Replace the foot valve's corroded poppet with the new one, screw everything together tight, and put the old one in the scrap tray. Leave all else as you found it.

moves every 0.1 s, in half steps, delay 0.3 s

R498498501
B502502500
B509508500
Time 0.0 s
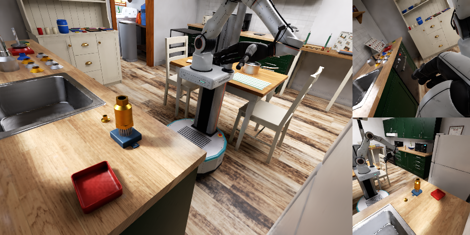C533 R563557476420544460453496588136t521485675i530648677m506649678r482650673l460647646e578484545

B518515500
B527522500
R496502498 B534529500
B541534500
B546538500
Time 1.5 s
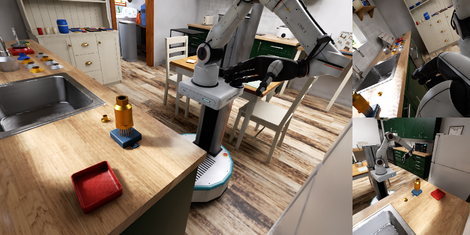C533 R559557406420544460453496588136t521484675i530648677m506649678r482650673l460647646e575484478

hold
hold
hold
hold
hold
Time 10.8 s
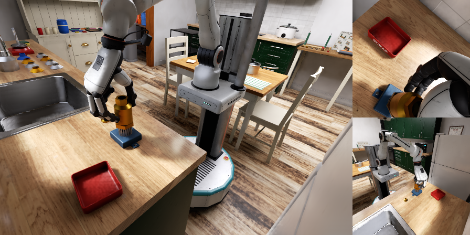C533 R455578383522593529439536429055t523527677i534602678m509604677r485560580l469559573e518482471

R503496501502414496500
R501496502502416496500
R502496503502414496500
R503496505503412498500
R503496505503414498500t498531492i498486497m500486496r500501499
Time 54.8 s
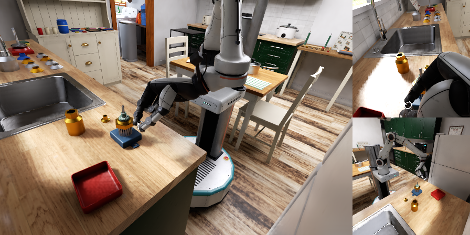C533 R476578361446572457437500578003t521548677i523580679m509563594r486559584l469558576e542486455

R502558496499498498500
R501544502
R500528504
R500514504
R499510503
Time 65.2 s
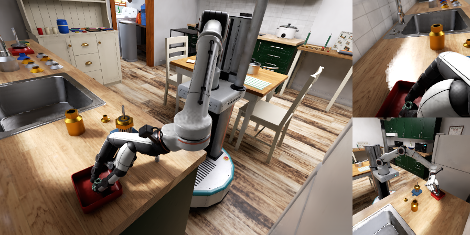C533 R450603331447572454434500575005t522547677i523583679m509562594r486559584l469558576e529517429

Rt500487499i499513499m500502505r500501505
R499496503t499492499m500502505r500501505l501500502
R503488505t499498500m500500503l501500502
R510474510m500500503r500500503l500500502
R514458517r500499502l500500502
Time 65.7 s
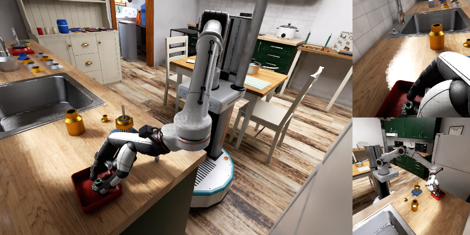C533 R450603331447572454434500575022t522535677i522594678m509563598r486559587l469557578e529517429

R513446523500502500500m500500502l500500502
R507434528501504497500m500499502r500499502l501500502
R501418534501506497500r500499502l501500502
R493404541500510500500m499499502
R493394548500512500500r500499501l500499502
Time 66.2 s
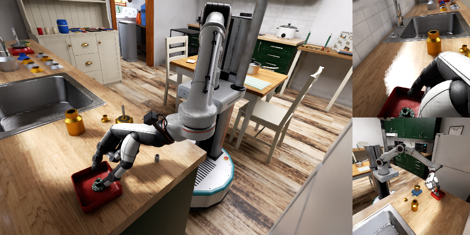C533 R453596334447571454435500576027t521533677i522599678m509564602r486559592l469557581e530511433

R492398558502512499500
R490410575502516499500
R486426591500520500500m500500501l501500501
R484448604502522499500
R483470611502524499500
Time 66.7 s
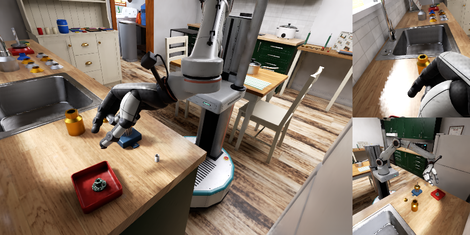C533 R452571346445572459441500580026t521533677i522599678m508562605r486557594l469556584e532497444

R483490618502526499500
R483506618502528499500
R484526613502526499500
R486546605502524499500
R487568593502522499500
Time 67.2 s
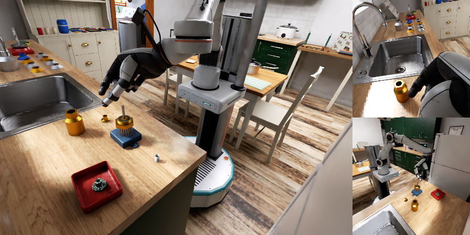C533 R448559374439573470457501590026t521533677i522599678m509562605r486557594l470556585e532484459

R488586580503518498500
R491600565504514500500
R495600551502512499500
R496590541502510499500
R496572533502508499500
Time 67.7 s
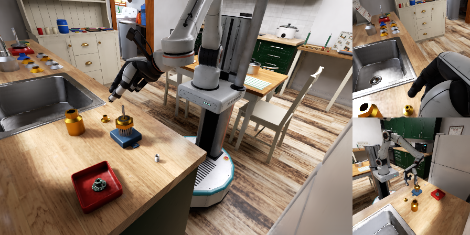C533 R444574401435574483475501597026t521533677i522599678m509562605r486557594l470556585e530481465

R498556524
R500534516499502498500
R501514509
hold
hold
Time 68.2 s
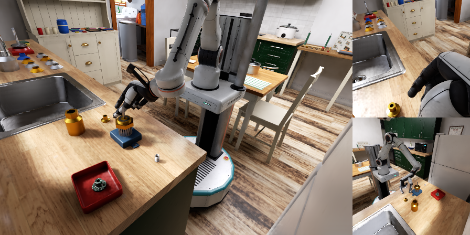C533 R442596411434574489483499599026t521533677i522599678m509562606r486557594l470556585e525487458

hold
R486504504t500504500i499496500
R471510503t500505500
R463514500i500495500
R463512500t500504500i500495500
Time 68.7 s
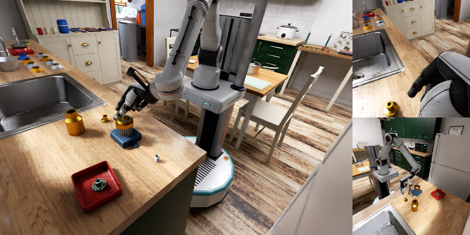C533 R442599412434574489483500599026t521533677i522599678m509562605r486557594l470556585e525487458

R469510502t500501500i500497500m500500499r500500499l500500499
R475508501t500504499i500496499m500500496r500500496l500500497
R478506499t500503500i500495500m500500501r499500500l500499500
R481506499t500503500m500500502r500500501l500500501
R488502500t500502500i500496500
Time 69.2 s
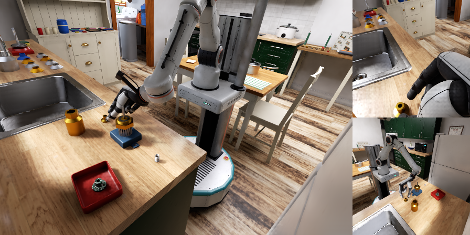C533 R433602411434574489483500599017t521539677i522594678m509562605r486557594l470556585e520490455

R497500502t500503500i500495500
Rt500503500i501495500
Rt499503500i500495500
Rt499503500i500495500
Rt500503500i500495500
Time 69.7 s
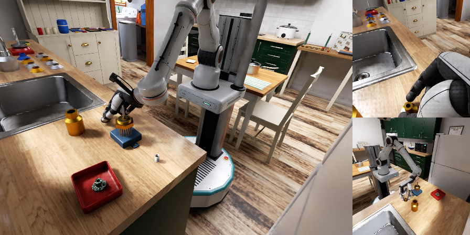C533 R429604411434574489483500599011t522543676i522588678m509562606r486557594l470556585e518492454

Rt500504501i500499500
Rt501502500i501496499m500500499
Rt501504498i501494498m500500496r500500496l501500497
Rm500499495
Rt500507498i501493498m500500495r500500496l501501496
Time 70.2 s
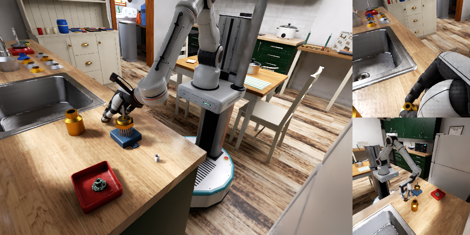C533 R429604411434574489483500599004t521547677i522582679m509562606r486557594l470556585e518492454

Rm500500495r500500496l501501496
R501494502m500500496r500500496
R503478501m500500496r500501496l500501497
R507458500500494500500m500501496l500501498
R520446495500482500500
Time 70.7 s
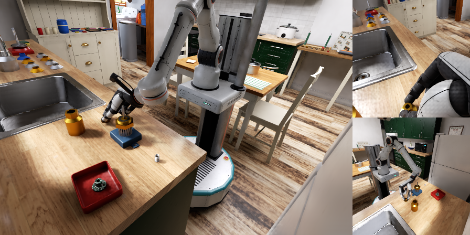C533 R429604411434574489483500599003t521546676i523580678m509562600r486557589l470556581e518492454

R537440488500470500500r499502498l500500499
R554434481500454500500
R564428475500444500500
R570422474500438500500
R572422473499436498500
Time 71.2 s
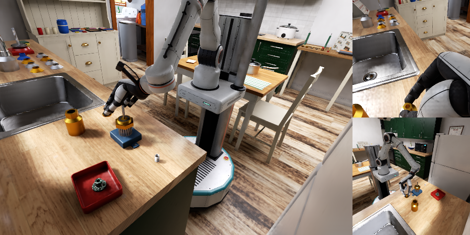C533 R434593409436574480471500596004t521547676i523580678m509563594r486558585l470558577e524485462

R566428474499440498500
R558434476499446498500
R544448480499456498500
R531462487497468499500
R517480493498484501500
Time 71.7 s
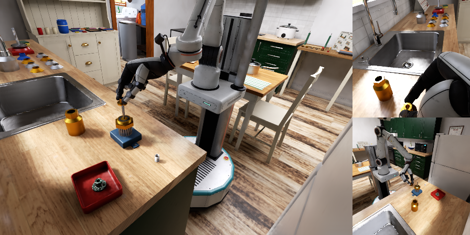C533 R452576400454575452428500569004t521547677i523580678m509563594r486559584l469558576e540471491

R503492498500494500500
R498498501
hold
R498498501
R492500491
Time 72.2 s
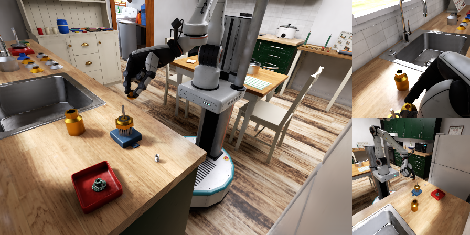C533 R462566395470574440410499544004t521547677i523580678m509563594r486559584l469558576e545470505

R487500477
R482500469
R480502470
R482502473
R486500476
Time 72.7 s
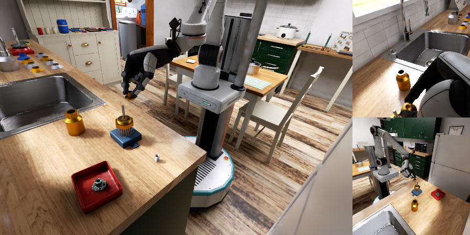C533 R461566394470574440410500544004t521547677i523580678m509563594r486559584l469558576e544470502

R490502483
R494506494
R497506499
R501506502
R501506502
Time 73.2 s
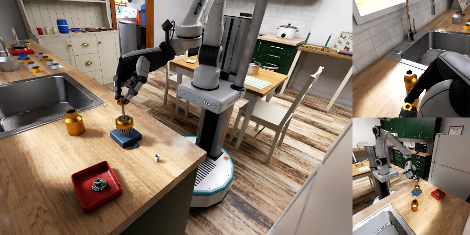C533 R456567385470575441410500544004t521547677i523580678m509563594r486559584l469558576e541471494

R499504503
R499504503
R502504503
hold
hold
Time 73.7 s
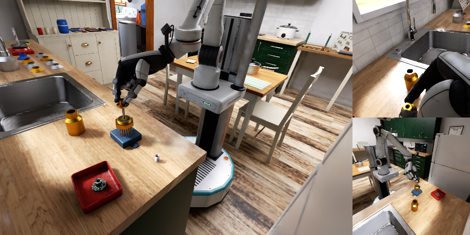C533 R456569385470574440410500544004t521547677i523580678m509563594r486559584l469558576e540471493

hold
R499510503
R499522503
R499528503
R501526502
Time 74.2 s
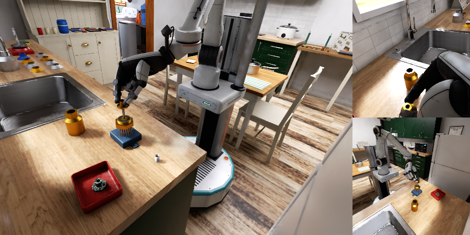C533 R456569385470574440410500544004t521547677i523580678m509563594r486559584l469558576e540471492

R501526502
R501524502
R499520503
R499516503t501505499i500496499
R499512503t500502500i500499500
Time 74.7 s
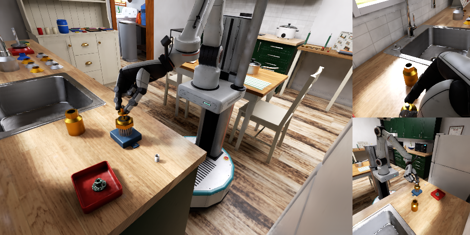C533 R456577385470574440410500544004t521547677i523580678m509563594r486559584l469558576e539472488

R499508503t500499500i500501500
R499504503t500499500i500501500
Rt500498500i500502500
Rt500498500i500503500
Rt500495500i499508500m500500502r500499502l500500501
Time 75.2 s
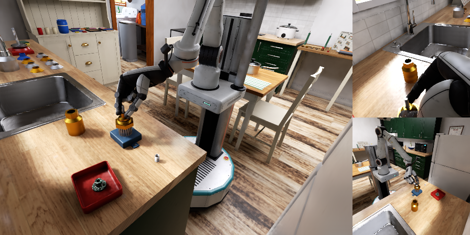C533 R456581385470574440410500544005t521546677i523581679m509563594r486559584l469558576e537473486

Rt501490500i499513500m500498505r500499503l500499502
R501498502t501489500i499515500m500499507l500500504
R501496502t500493500m500499507r500500503l500500504
R502490503t500498500m500499504r500500503l501500502
R505476513m500500503r500500503l501500502
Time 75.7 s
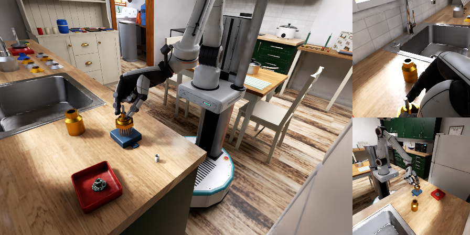C533 R456581385470574440410500544015t521540677i522589678m509563597r486558585l469557577e537473486

R509462520m500500502r500500503l501500502
R512448516500502500500r500500503
R513436506500504500500r500500503l500499502
R515418494500504500500r500499502
R517404486500506500500r500499502
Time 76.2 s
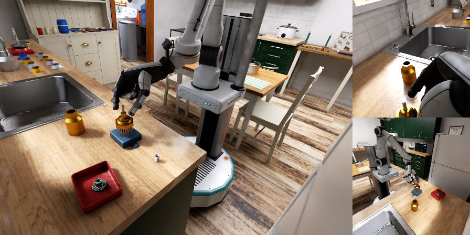C533 R457577387470574440410500545026t521533677i522600678m509561604r486558590l469557582e539471490

R520390482500508500500l501499501
R526390476500510500500
R543400462498516501500
R561424446498524501500
R578462430498530501500
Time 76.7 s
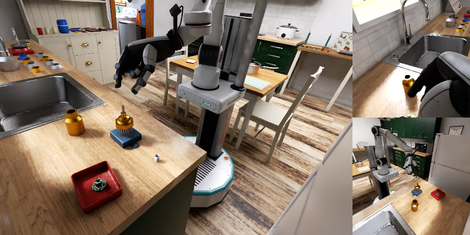C533 R461554386467574442413499549026t521533677i522600678m509561605r486557593l469556584e544470499

R583504424497532502500
R574548432497530502500
R556582449497522502500
R533606469498514501500
R517612486498506501500
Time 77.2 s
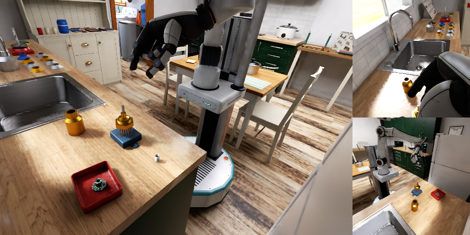C533 R477538371453573450427500568026t521533677i522600678m509561605r486557594l470555585e544473483

R511616491497504499500
R512616493499504498500
R512614493500504500500
R512608493500502500500
R511596496499502498500
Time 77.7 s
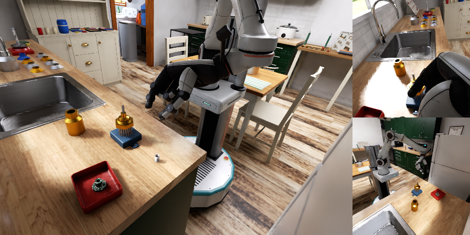C533 R486566363446572456437500578026t521533677i522600678m509561605r486557594l470555585e546482461

R510580497499502498500
R508558498
R504538500501500497500
R501514502
hold
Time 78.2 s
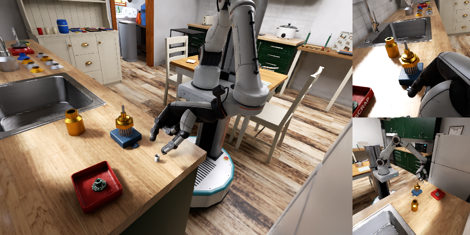C533 R489594360444571458440500580026t521533677i522600678m509561605r486557594l470555585e547493447

hold
R501498502500500500500
hold
hold
R517496513500504500500
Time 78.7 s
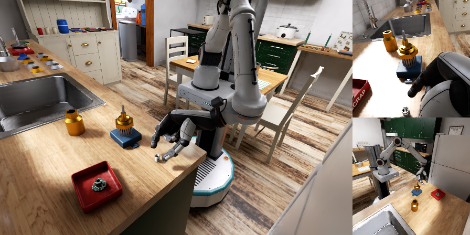C533 R490599360445572459440500580026t521533677i522600678m509561605r486557594l470555585e547495444

R534496522500508500500
R539496524500508500500
R532498519500506500500
R519498512
R506498506500502500500
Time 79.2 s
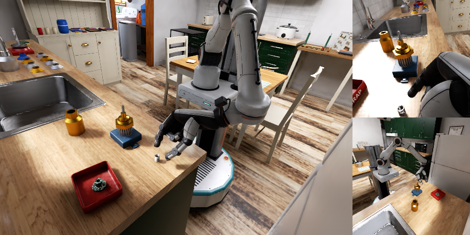C533 R494599362443572460443500582026t521533677i522600678m509561605r486557594l470555585e549495444

hold
hold
hold
R485508495t500504500i500496500
R470520485t500506500i500494500
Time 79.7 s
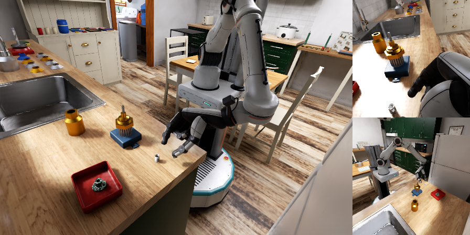C533 R498599364442572462445500584026t521533677i522600678m509561605r486557594l470555585e550495445

R466522480t500506500i500494500
R470518485t500502499i500497499
R476510486t500505499i500494499m500501497r500500497l500501497
R478508490t500504500m500501501r499500500l501500500
R485502495t500503500r500500501l500500501
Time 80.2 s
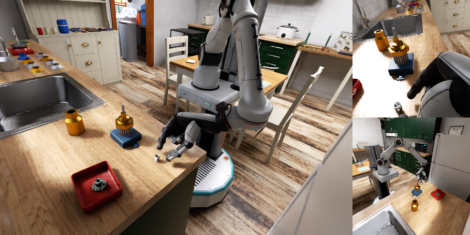C533 R494602362442572462445500584020t522538677i522596679m509561605r486557594l470555585e548498441

Rt500503500i500497500
Rt500503500i500497500
R502498503i500497500
Rt499503500i500497500
Rt499504500i500497500
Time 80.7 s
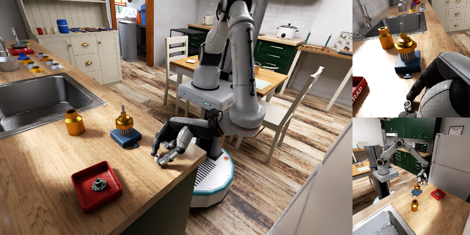C533 R488605358442572462445500584011t522543676i522589678m509562606r486557594l469556585e546500439

Ri500496500
Rt500504500i500496500
Rt500501500i500499500m500500499
Rt501504499i501497499m500500496r500500496l501500497
Rm500499495l501501496
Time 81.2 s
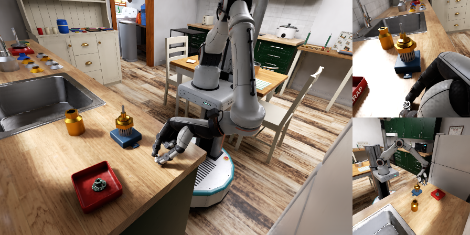C533 R489605358442572462445500584004t521548677i522585678m509562606r486557594l469556585e546500439

Rt501506498i501495498m500500495r500500496
R499494503t500506499m500500495r500500496l501501496
R498478504i500495499m500500496r500500496
R495462507t500505499m500500496r500501496l500501497
R490454519500496500500
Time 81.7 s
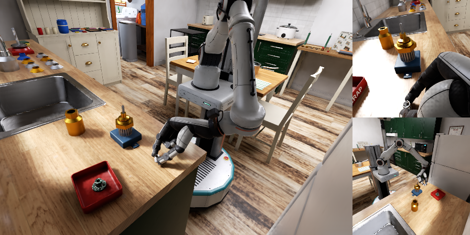C533 R489605358442572462445500584002t522549676i523584678m509562601r486557590l470556581e546500439

R479450533500492500500
R466444549500490500500m500500498r499502498l500500499
R458440563500488500500
R451436572500486500500
R449432576500486500500
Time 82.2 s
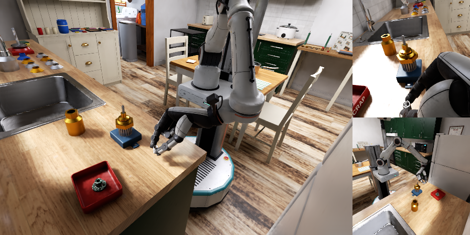C533 R486596362443572460442500582002t521549677i522583678m509563596r486558585l470558577e545493446

R449432576500486500500
R451432575500488500500
R455440567500490500500
R464450553501490502500
R473464541501492502500
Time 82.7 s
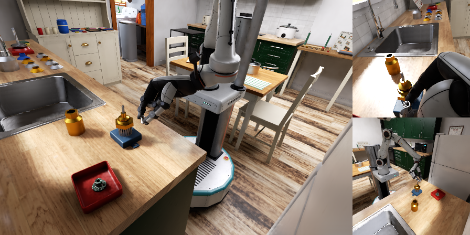C533 R474579380450572452431500573003t521549677i522583678m510563594r486559584l469558576e542477472

R480474530
R488486516501500502500
hold
hold
hold
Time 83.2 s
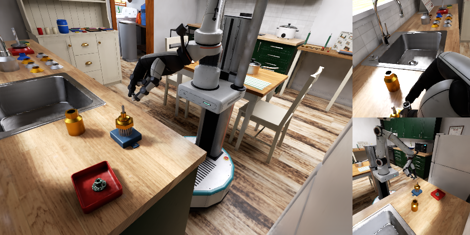C533 R465568393455572448425501566003t521549677i522583678m510563594r486559584l469558576e543471492

hold
hold
R491500492
R482500480
R476502474
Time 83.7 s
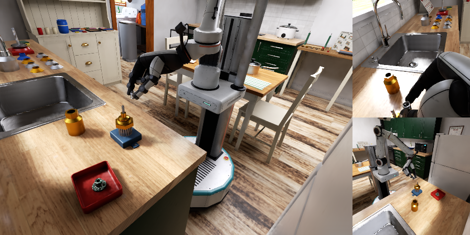C533 R464566393454572448425500566003t521549677i522583678m510563594r486559584l469558576e543471493

R477502476
R479500480
R484500484
R490504490
R495506496
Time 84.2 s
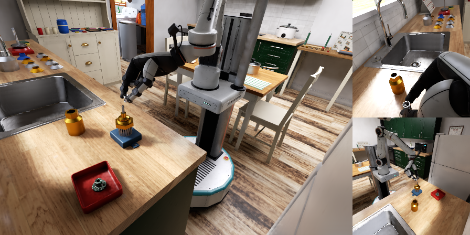C533 R460567388454572449425500566003t521549677i522583678m510563594r486559584l469558576e541472487

R498506501
R499504503
R500506504
R502506503
R501506502
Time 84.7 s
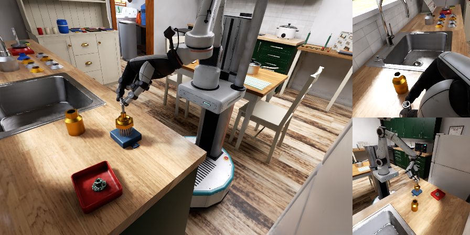C533 R457568385454572448425500566003t521549677i522583678m510563594r486559584l469558576e539473483

R498506501
hold
hold
hold
R502510503
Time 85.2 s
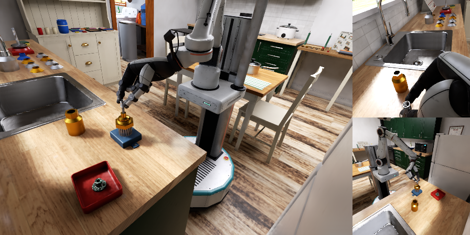C533 R457570385454572448425500566003t521549677i522583678m510563594r486559584l469558576e539473482

R502520503
R499520503
R499514503t501504499i501496499
R499512503t500501500i500499500
R501510502t500499500i500501500
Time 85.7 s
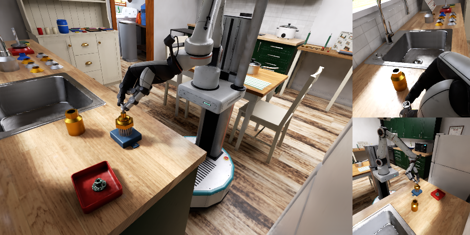C533 R458573385454572448425500566003t521549677i522583678m510563594r486559584l469558576e539474481

Rt500499500i500501500
Rt500498500i500502500
Rt500497500i499503500
Rt500495500i499506500m500500502r500499502l500500501
R499498503t500490500i499510500m500500503r500499503l500499502
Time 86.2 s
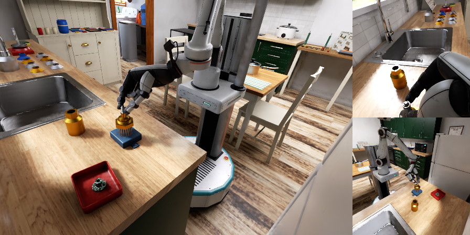C533 R457576385454572448425500566005t521548677i522585679m510563594r486559584l469558576e538474479

Rt500489500i499512500m499502505l500500504
R499496503m499502505r500500503l501500502
R503490505t501496500m499500503r500500503l501500502
R510476513m500500503r500500503l501500502
R517464522r500500503l500500502
